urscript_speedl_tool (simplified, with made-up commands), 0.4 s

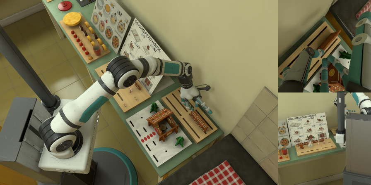R 230 1212 607, 28 88 -38, -89 8 -45, 17, tips 0 -16 147, 113 -36 129, 10 13 147, -10 13 147, -112 -36 130. Base. Camera 1370, -5 86 50, 100 6 0

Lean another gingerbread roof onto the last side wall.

speedl(in_tool([-0.020, -0.004, 0.039, 0.05, 0.04, -0.18]), a=5)
rq_move(227)
set_thumb([0.000, 0.000, 0.000])
set_index([0.000, 0.000, 0.000])
set_middle([0.000, 0.000, 0.000])
set_ring([0.000, 0.000, 0.000])
set_little([0.000, 0.000, 0.000])
set_base([0.000, 0.000, 0.000])
